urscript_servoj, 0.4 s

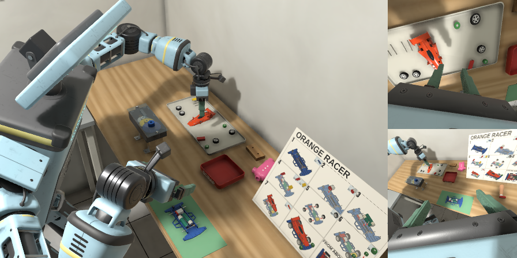R joints 77 60 -15 124 -75 82 1, 435 -228 373, 35 71 -61, 85 -51 -10, 110. L joints 116 65 -104 89 -83 76 26, 508 429 96, -1 -10 -99, 6 -99 10, 41. Torso joints 431. Base. Camera 517 -883 1039, -3 78 -62, 100 2 -2
servoj([1.3372, 1.0541, -0.2649, 2.1611, -1.3091, 1.4251, 0.0146]) # right
rq_move(0) # right
servoj([2.0297, 1.1430, -1.8153, 1.5553, -1.4493, 1.3297, 0.4471]) # left
rq_move(159) # left
set_torso([0.431])
set_base([0.000, 0.000, 0.0000])

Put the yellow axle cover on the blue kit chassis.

servoj([1.3400, 1.0540, -0.2643, 2.1603, -1.3079, 1.4263, 0.0151]) # right
servoj([2.1002, 1.0873, -1.9231, 1.4846, -1.5859, 1.4714, 0.9762]) # left
